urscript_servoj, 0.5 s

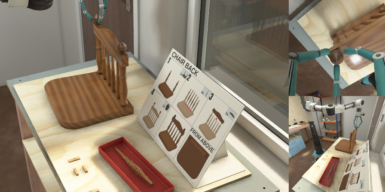R joints 70 55 -56 68 72 -101 -150, 619 -554 298, 0 0 -100, -93 38 0, 38, tips 0 -25 200, 22 12 200, -22 12 199. Torso joints 493. Base. Camera -964 -1198 1018, 81 23 -54, 27 -96 0
servoj([1.2185, 0.9565, -0.9807, 1.1907, 1.2604, -1.7659, -2.6109])
rq_move(200)
set_thumb([0.000, -0.025, 0.200])
set_index([0.022, 0.012, 0.200])
set_middle([-0.022, 0.012, 0.199])
set_torso([0.493])
set_base([0.000, 0.000, 0.0000])

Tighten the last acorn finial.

servoj([1.2026, 0.9512, -0.9460, 1.1907, 1.2445, -1.7777, -2.2727])
rq_move(238)
set_thumb([0.000, -0.008, 0.195])
set_index([0.003, 0.002, 0.194])
set_middle([-0.005, 0.002, 0.194])
set_base([0.000, 0.000, 0.0001])
